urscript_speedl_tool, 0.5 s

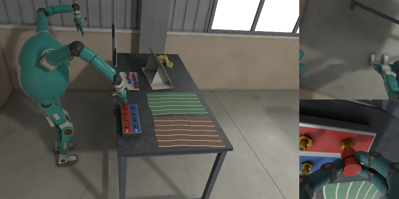R -91 966 1362, 24 93 27, -40 -16 90, 14, tips 0 -15 144, 12 16 146, -12 17 146. L -613 794 2271, 11 99 6, 46 0 -89, 126, tips 0 75 145, 12 -74 147, -12 -74 147. Base. Camera 1060, 5 56 83, 100 -9 0

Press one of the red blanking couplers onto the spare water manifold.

speedl(in_tool([0.000, 0.000, -0.004, -0.02, -0.04, 0.00]), a=5) # right
rq_move(255) # right
set_thumb([0.000, 0.000, 0.000]) # right
set_index([0.000, 0.000, 0.000]) # right
set_middle([0.000, 0.000, 0.000]) # right
speedl(in_tool([0.000, 0.000, 0.000, 0.00, 0.00, 0.00]), a=5) # left
rq_move(0) # left
set_thumb([0.000, 0.000, 0.000]) # left
set_index([0.000, 0.000, 0.000]) # left
set_middle([0.000, 0.000, 0.000]) # left
set_base([0.000, 0.000, 0.000])
